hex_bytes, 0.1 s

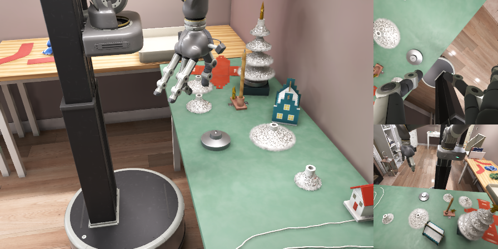R 19 477 938, 0 100 -1, -71 0 -70, 49, tips 0 -44 176, 30 125 157, 0 29 178, -30 125 157. Camera 793, -1 55 83, 100 2 0

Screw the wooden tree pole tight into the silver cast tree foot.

7EE6EB7F47ED7F3597C1780082A801800800800800800800800800800
